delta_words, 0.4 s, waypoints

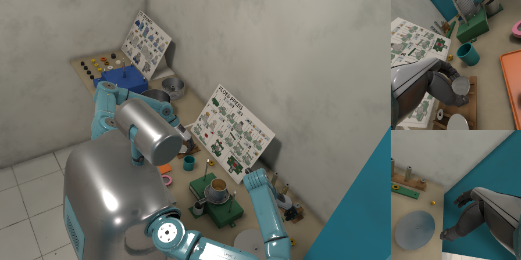R 367 986 659, 0 100 -2, 100 0 5, 80, tips 15 -1 124, 24 94 125, 7 94 125. L 53 1230 1187, 1 100 0, -93 1 38, 53, tips 15 -11 125, 24 -80 126, 6 -79 126. Base. Camera 1264, 7 68 73, 100 -10 0

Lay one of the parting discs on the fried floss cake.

R right 0t500500500i500500500 L right 19 up 98 near 35 ccw 5 close 14t500495500i500502500m500503500
